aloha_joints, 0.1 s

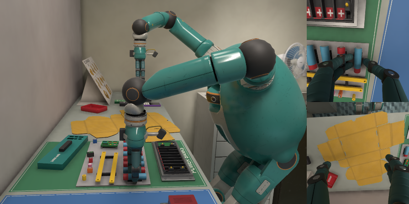R joints 154 64 -113 106 -55 76 151, 465 -130 211, 0 0 -100, 0 100 0, 126, tips 0 -75 146, 12 74 147, -12 74 147. L joints 105 93 -95 91 -74 70 107, 506 446 25, 0 -5 -100, 0 100 -5, 23, tips 0 21 145, 12 -19 147, -12 -19 147. Torso joints 391. Base. Camera 538 1155 386, -11 -97 -22, -99 10 3
[1.838, 1.621, -1.655, 1.582, -1.298, 1.221, 1.870, 0.18, 0.000, 0.021, 0.145, 0.012, -0.019, 0.147, -0.012, -0.019, 0.147, 2.687, 1.109, -1.965, 1.848, -0.965, 1.335, 2.629, 1.00, 0.000, -0.075, 0.146, 0.012, 0.074, 0.147, -0.012, 0.074, 0.147, 0.391, 0.000, 0.000, 0.000]

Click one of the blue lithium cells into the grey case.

[1.837, 1.621, -1.655, 1.584, -1.299, 1.221, 1.870, 0.18, 0.000, 0.019, 0.145, 0.012, -0.018, 0.147, -0.012, -0.018, 0.147, 2.687, 1.109, -1.965, 1.848, -0.965, 1.335, 2.628, 1.00, 0.000, -0.075, 0.146, 0.012, 0.074, 0.147, -0.012, 0.074, 0.147, 0.391, 0.000, 0.000, 0.000]
